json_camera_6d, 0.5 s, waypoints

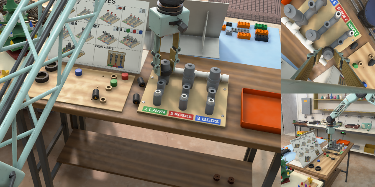R 93 -104 1351, -3 77 63, -87 29 -39, 54. Base. Camera 1662, 3 -77 -63
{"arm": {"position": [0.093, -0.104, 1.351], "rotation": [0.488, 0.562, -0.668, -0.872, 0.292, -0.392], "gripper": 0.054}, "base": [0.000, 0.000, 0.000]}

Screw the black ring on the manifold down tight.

{"arm": {"position": [0.093, -0.104, 1.351], "rotation": [0.402, 0.587, -0.702, -0.915, 0.237, -0.326], "gripper": 0.043}, "base": [0.000, 0.000, 0.000]}
